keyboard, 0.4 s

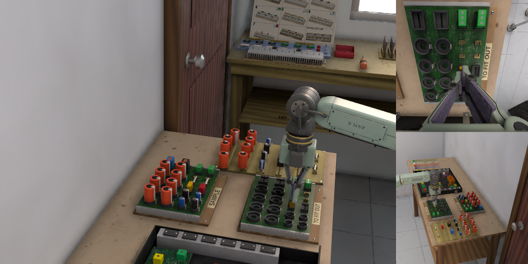R 260 751 1219, 0 100 0, 97 0 -24, 0. Base. Camera 809, 1 43 90, 100 -3 0

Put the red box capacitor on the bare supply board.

> r7
